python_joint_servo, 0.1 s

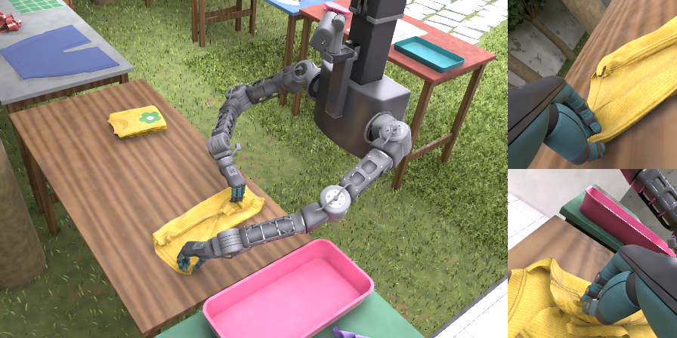R joints 45 44 -60 104 91 -57 -47, 463 -62 50, 0 18 -98, 3 98 18, 0, tips 16 42 123, 22 52 126, 3 48 126, -13 47 122. L joints 67 15 -70 35 100 -41 -53, 758 116 19, 17 -10 -98, -61 77 -18, 14, tips 15 -30 124, 21 -57 126, 4 -59 125, -13 -57 122. Torso joints 293. Base. Camera 1225 1095 1335, -45 -63 -63, -84 54 6
right.servo_j([0.783, 0.767, -1.039, 1.814, 1.595, -1.003, -0.812])
right.gripper.move(0.000)
right.move_thumb(0.016, 0.042, 0.123)
right.move_index(0.022, 0.052, 0.126)
right.move_middle(0.003, 0.048, 0.126)
right.move_ring(-0.013, 0.047, 0.122)
left.servo_j([1.164, 0.268, -1.223, 0.617, 1.740, -0.708, -0.923])
left.gripper.move(0.014)
left.move_thumb(0.015, -0.030, 0.124)
left.move_index(0.021, -0.057, 0.126)
left.move_middle(0.004, -0.059, 0.125)
left.move_ring(-0.013, -0.057, 0.122)
torso.move(0.293)
base.move(0.000, 0.000, 0.000)

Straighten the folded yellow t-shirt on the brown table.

right.servo_j([0.782, 0.769, -1.038, 1.816, 1.596, -1.004, -0.811])
right.move_thumb(0.021, 0.080, 0.100)
right.move_index(0.018, 0.025, 0.112)
right.move_middle(0.006, 0.035, 0.118)
right.move_ring(-0.013, 0.046, 0.122)
left.servo_j([1.149, 0.264, -1.204, 0.612, 1.756, -0.695, -0.956])
left.gripper.move(0.004)
left.move_thumb(0.015, -0.034, 0.124)
left.move_index(0.021, -0.051, 0.125)
left.move_middle(0.004, -0.054, 0.125)
left.move_ring(-0.013, -0.051, 0.122)
